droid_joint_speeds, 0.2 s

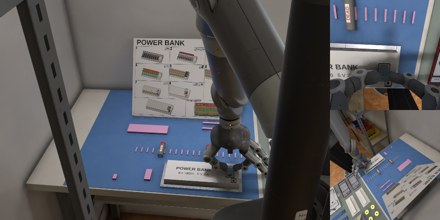R joints -27 39 -30 127 33 28 70, 471 -14 46, -1 -5 -100, -37 -93 5, 14, tips 0 -21 158, 30 113 166, 0 17 160, -30 113 166. Torso joints 819. Base. Camera -308 340 860, 80 -17 -57, -24 -97 -5

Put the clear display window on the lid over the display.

[-0.01, 0.00, 0.00, 0.01, 0.01, -0.01, 0.01, 1.00, 0.000, 0.000, 0.000, 0.000, 0.000, 0.000, 0.000, 0.000, 0.000, 0.000, 0.000, 0.000, 0.000, 0.000, 0.000, 0.00]
